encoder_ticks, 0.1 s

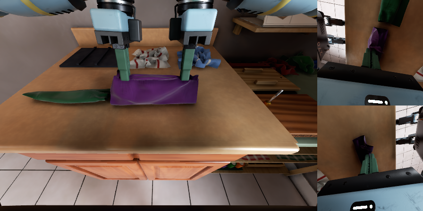R joints 148 19 -85 84 123 -109 -17, 476 -67 1005, -22 0 -98, -98 2 22, 2. L joints 149 20 -85 84 123 -111 -21, 476 86 1005, -23 4 -97, 97 -4 -23, 2. Torso joints 260. Base. Head 0 49. Camera 236 0 1158, 66 0 -75, 0 -100 0
3736,2263,1085,3003,3444,813,1859,2,3739,2279,1075,3009,3445,785,1806,2,260,0,0,2048,2048,2601

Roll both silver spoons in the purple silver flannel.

3730,2233,1065,2913,3441,791,1800,0,3745,2247,1038,2917,3450,772,1739,4,261,0,0,2048,2050,2601
